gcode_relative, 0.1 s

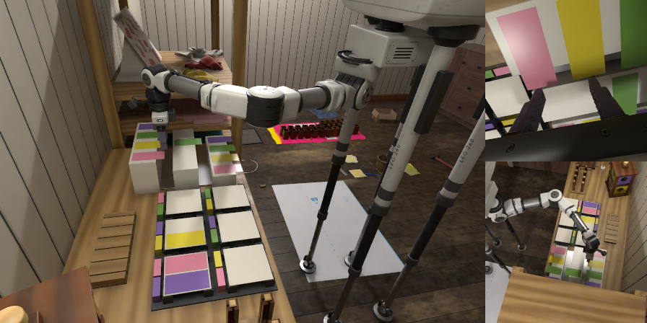R 839 -95 164, 0 -3 -100, 1 -100 3, 62. Base. Camera 753 798 659, -18 -82 -55, -98 19 4

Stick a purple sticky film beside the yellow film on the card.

G91 G1 X1.2 Y-23.6 Z1.2
